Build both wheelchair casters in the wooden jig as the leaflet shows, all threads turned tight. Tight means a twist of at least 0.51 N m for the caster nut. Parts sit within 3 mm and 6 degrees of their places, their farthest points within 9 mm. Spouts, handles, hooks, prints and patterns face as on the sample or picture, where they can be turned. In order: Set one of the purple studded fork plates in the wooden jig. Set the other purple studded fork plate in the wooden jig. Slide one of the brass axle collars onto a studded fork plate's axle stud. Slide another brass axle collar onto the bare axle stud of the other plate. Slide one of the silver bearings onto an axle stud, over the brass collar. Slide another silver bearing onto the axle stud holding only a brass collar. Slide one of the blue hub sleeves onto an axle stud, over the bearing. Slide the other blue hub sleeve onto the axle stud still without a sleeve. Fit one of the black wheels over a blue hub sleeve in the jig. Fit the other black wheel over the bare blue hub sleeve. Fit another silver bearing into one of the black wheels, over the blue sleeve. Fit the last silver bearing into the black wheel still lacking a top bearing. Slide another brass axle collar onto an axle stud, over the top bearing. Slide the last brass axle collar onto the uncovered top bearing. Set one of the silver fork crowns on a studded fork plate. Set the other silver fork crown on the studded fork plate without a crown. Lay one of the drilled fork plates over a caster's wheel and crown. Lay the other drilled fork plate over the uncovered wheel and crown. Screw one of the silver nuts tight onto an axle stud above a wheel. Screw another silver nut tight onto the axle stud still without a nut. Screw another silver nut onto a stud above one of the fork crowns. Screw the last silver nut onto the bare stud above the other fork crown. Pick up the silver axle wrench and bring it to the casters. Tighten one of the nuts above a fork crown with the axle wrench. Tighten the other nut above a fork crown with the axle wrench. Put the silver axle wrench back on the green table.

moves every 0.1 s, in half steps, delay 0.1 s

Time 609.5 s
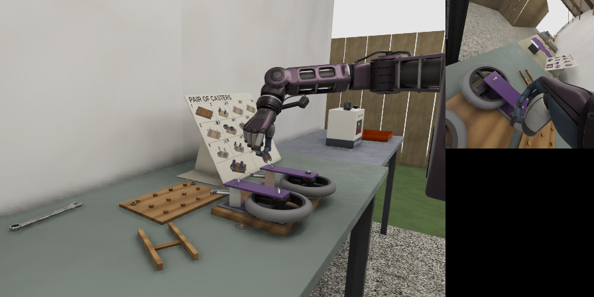C512 R528543429500600500445500416003t514527591i516548591m505538554r492535548l482534544e602494435

hold
hold
hold
hold
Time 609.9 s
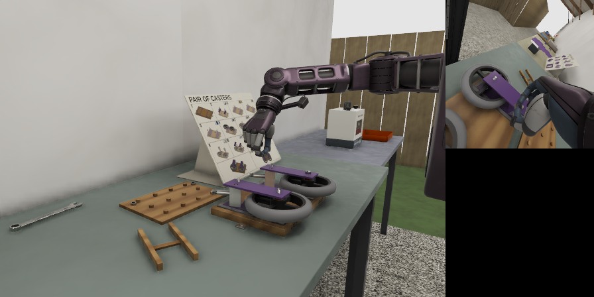C512 R528543429500600500445500416003t514527591i516548591m505538554r492535548l482534544e602494435

hold
R503500490500492500500
R504502480500484500500
R509506465500470500500
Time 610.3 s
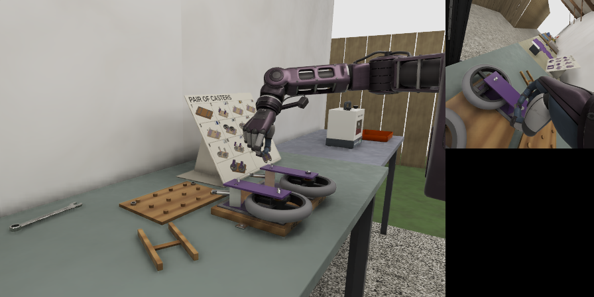C512 R528544428500600500448500414003t514527591i516548591m505538554r492535548l482534544e602494435

R512510453500458500500
R515512444500448500500
R515514438500444500500
R517514438500444500500
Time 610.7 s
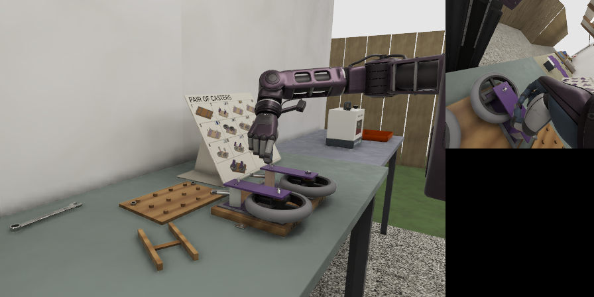C512 R531546419500600500477500403003t514527591i516548591m505538554r492535548l482534544e599496435

R517514440500446500500
R513510449500452498500
R510508457500462498500
R506504475500480500500
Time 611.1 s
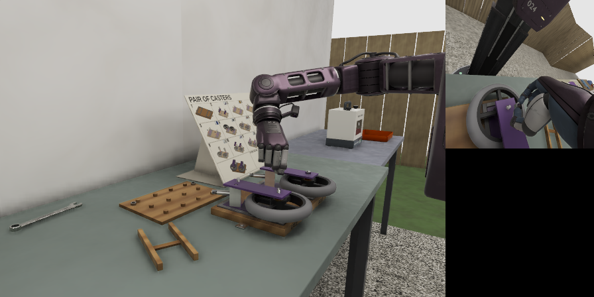C512 R534548408500600500513500401003t514527591i516548591m505538554r492535548l482534544e593494433

hold
Re483438491
hold
hold
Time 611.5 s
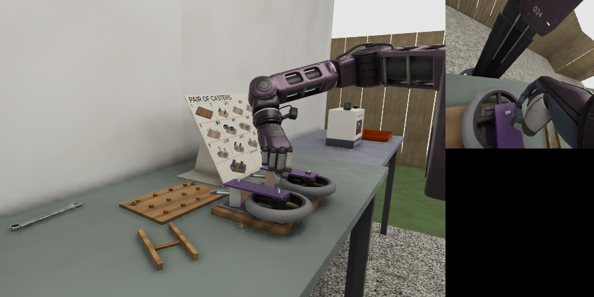C512 R534549406500600500519500402003t514527591i516548591m505538554r492535548l482534544e590489433

R500500496500500500500
hold
Rt500506498i501493496m500500499
R500504496l500501499
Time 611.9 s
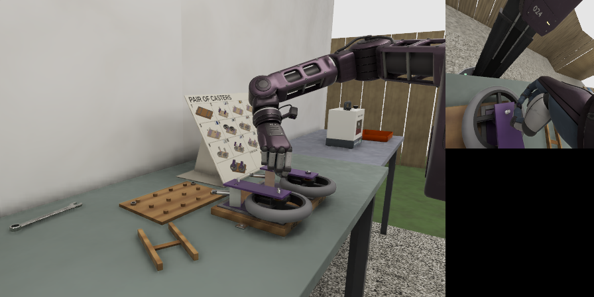C512 R534549406500600500519500402003t514527591i516548591m505538554r492535548l482534544e589485432

R500510496t500507498i501492496
R502516498m500500499r499501499
R502518500
R502520500i502492495
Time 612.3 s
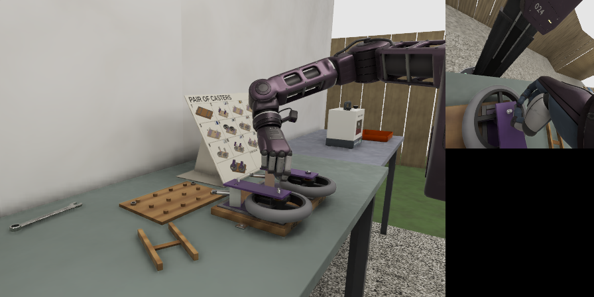C512 R535552406500600500519500402003t514527591i515548592m505538553r491536547l482535543e589486432

R502518498
R502516496
R500510496
R500506498
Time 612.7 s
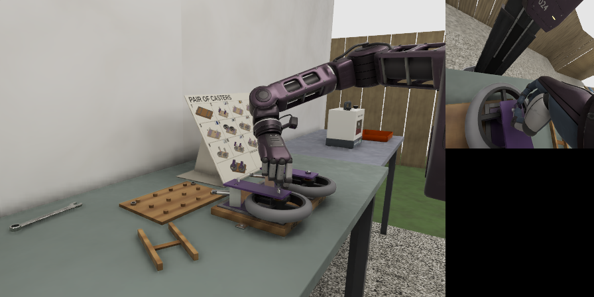C512 R535555406500600500519500402003t514527591i516548592m505538553r491536547l482535543e589489432

R500504498500522500500e510492503
R498502498502562500500
R498498500502592500500
R500498500500604500500e573476511
